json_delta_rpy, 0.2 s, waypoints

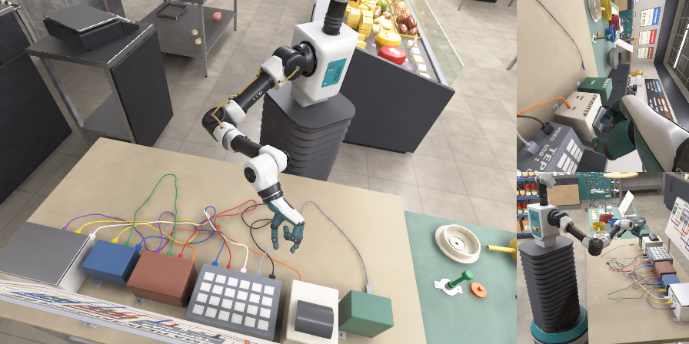R 548 -492 203, 56 -45 -70, 63 78 0, 17, tips 15 25 125, 15 70 125, 6 43 73, -10 41 64, -21 39 58. Base. Camera 797 -763 910, -55 36 -75, 47 88 7

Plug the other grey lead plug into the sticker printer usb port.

{"arm": {"position": {"x": 23.0, "y": 42.3, "z": 27.4}, "rotation": {"roll": 0.1, "pitch": 0.0, "yaw": 0.3}, "thumb": {"thumb_x": 0.1, "thumb_y": 0.1, "thumb_z": 0.0}, "index": {"index_x": 0.0, "index_y": -1.1, "index_z": 0.0}, "middle": {"middle_x": -0.2, "middle_y": 0.2, "middle_z": 1.3}, "ring": {"ring_x": 0.0, "ring_y": 0.0, "ring_z": 1.3}, "little": {"little_x": 0.3, "little_y": -0.1, "little_z": 0.3}}, "base": {"forward": -0.1, "left": 0.0, "turn_left": 0.0}}
